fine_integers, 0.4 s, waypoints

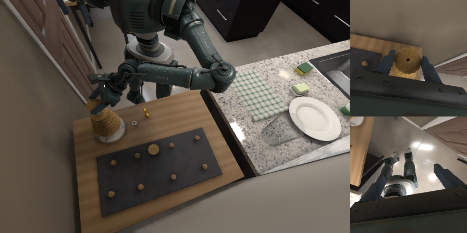R 234 -169 364, 0 0 -100, 0 -100 0, 110. L 492 93 239, 57 -52 -64, -68 -73 0, 59. Base. Camera 647 490 758, -45 -17 -88, -47 88 7
23404,-16851,36391,31414,-49,7,11000,49163,9341,23918,24142,-9471,11379,5928,0,0,0

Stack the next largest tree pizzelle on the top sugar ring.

23433,-16851,36355,31416,-50,4,11000,49435,9005,23548,24146,-9445,11347,5510,-6,-12,-1
